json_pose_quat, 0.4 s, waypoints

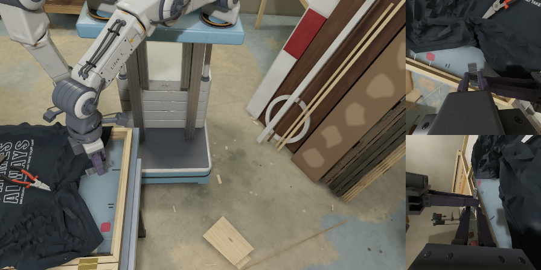R 737 -168 72, 83 44 -34, -24 -27 -93, 14. L 769 -171 71, 1 -1 -100, -87 -50 0, 20. Camera 1173 7 702, -63 13 -77, 9 99 10
{"right": {"position": [0.737, -0.168, 0.072], "rotation": [0.472, -0.726, 0.377, -0.329], "gripper": 0.014}, "left": {"position": [0.769, -0.171, 0.071], "rotation": [0.004, 0.866, -0.500, 0.007], "gripper": 0.020}}

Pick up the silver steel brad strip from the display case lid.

{"right": {"position": [0.752, -0.160, 0.066]}, "left": {"gripper": 0.019}}
